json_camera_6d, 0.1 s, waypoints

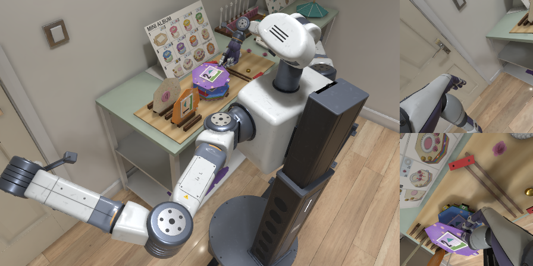R 98 -332 1446, -58 73 -37, 9 51 86, 0, tips 15 43 123, 23 53 125, 6 53 125, -10 43 56, -22 42 51. L -420 158 813, -1 69 72, 58 59 -55, 96, tips 15 12 123, 21 -106 124, 4 -106 125, -13 -107 122, -28 -104 102. Base. Camera 925, 1 -69 -72
{"right": {"position": [0.098, -0.332, 1.446], "rotation": [-0.810, -0.463, 0.359, 0.089, 0.508, 0.857], "gripper": 0.000, "thumb": [0.015, 0.043, 0.123], "index": [0.023, 0.053, 0.125], "middle": [0.006, 0.053, 0.125], "ring": [-0.010, 0.043, 0.056], "little": [-0.022, 0.042, 0.051]}, "left": {"position": [-0.420, 0.158, 0.813], "rotation": [0.811, -0.415, 0.412, 0.585, 0.592, -0.554], "gripper": 0.096, "thumb": [0.015, 0.012, 0.123], "index": [0.021, -0.106, 0.124], "middle": [0.004, -0.106, 0.125], "ring": [-0.013, -0.107, 0.122], "little": [-0.028, -0.104, 0.102]}, "base": [0.000, 0.000, 0.000]}

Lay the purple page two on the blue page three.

{"right": {"position": [0.105, -0.327, 1.453], "rotation": [-0.785, -0.461, 0.414, 0.101, 0.565, 0.819], "gripper": 0.000, "thumb": [0.024, 0.091, 0.087], "index": [0.017, 0.027, 0.109], "middle": [0.003, 0.027, 0.107], "ring": [-0.011, 0.042, 0.056], "little": [-0.021, 0.040, 0.052]}, "left": {"position": [-0.420, 0.158, 0.813], "rotation": [0.811, -0.415, 0.412, 0.584, 0.592, -0.555], "gripper": 0.096, "thumb": [0.015, 0.012, 0.123], "index": [0.021, -0.106, 0.124], "middle": [0.004, -0.106, 0.125], "ring": [-0.013, -0.107, 0.122], "little": [-0.028, -0.104, 0.102]}, "base": [0.000, 0.000, 0.000]}
